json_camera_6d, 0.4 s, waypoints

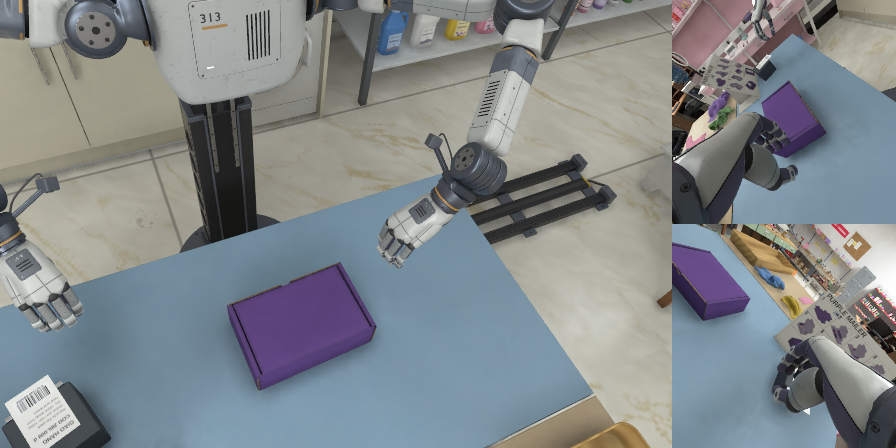R -455 138 902, 0 64 77, 73 53 -44, 23, tips 15 29 124, 21 66 125, 4 69 125, -13 68 121, -28 70 109. L 120 40 1026, -9 57 82, 89 -32 32, 32, tips 14 -24 125, 21 -70 126, 4 -71 126, -12 -71 121, -28 -73 109. Base. Camera 1856, 9 -57 -81
{"right": {"position": [-0.455, 0.138, 0.902], "rotation": [0.685, -0.559, 0.467, 0.729, 0.527, -0.437], "gripper": 0.023, "thumb": [0.015, 0.029, 0.124], "index": [0.021, 0.066, 0.125], "middle": [0.004, 0.069, 0.125], "ring": [-0.013, 0.068, 0.121], "little": [-0.028, 0.070, 0.109]}, "left": {"position": [0.120, 0.040, 1.026], "rotation": [-0.444, -0.759, 0.477, 0.891, -0.318, 0.324], "gripper": 0.032, "thumb": [0.014, -0.024, 0.125], "index": [0.021, -0.070, 0.126], "middle": [0.004, -0.071, 0.126], "ring": [-0.012, -0.071, 0.121], "little": [-0.028, -0.073, 0.109]}, "base": [0.000, 0.000, 0.000]}

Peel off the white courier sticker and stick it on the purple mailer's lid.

{"right": {"position": [-0.520, 0.183, 0.879], "rotation": [0.684, -0.552, 0.477, 0.661, 0.192, -0.726], "gripper": 0.021, "thumb": [0.015, 0.029, 0.124], "index": [0.021, 0.065, 0.125], "middle": [0.004, 0.070, 0.125], "ring": [-0.013, 0.066, 0.121], "little": [-0.028, 0.069, 0.109]}, "left": {"position": [0.120, 0.040, 1.026], "rotation": [-0.444, -0.759, 0.477, 0.891, -0.318, 0.324], "gripper": 0.032, "thumb": [0.015, -0.024, 0.125], "index": [0.021, -0.070, 0.126], "middle": [0.004, -0.071, 0.126], "ring": [-0.012, -0.071, 0.121], "little": [-0.028, -0.073, 0.109]}, "base": [0.000, 0.000, 0.000]}
